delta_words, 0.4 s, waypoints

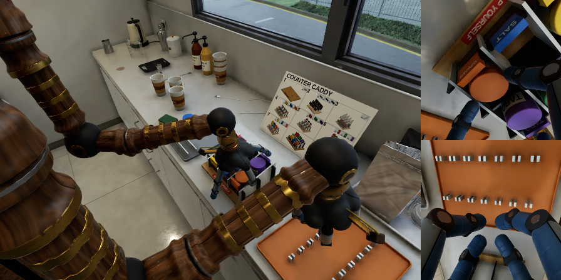R 233 586 333, 20 97 15, -96 16 23, 25, tips 0 -23 179, 22 0 178, 0 22 178, -23 0 178. L 56 682 590, 22 97 14, -53 0 85, 57, tips 0 38 179, 132 0 169, 0 -38 179, -124 0 173. Base. Camera 1641, -6 65 76, 100 9 0

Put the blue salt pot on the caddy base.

R right 0 close 1t500500500i500500500m500501500r500500500 L up 1 open 8t500505500i512500489m500496500r480500487 B500500500
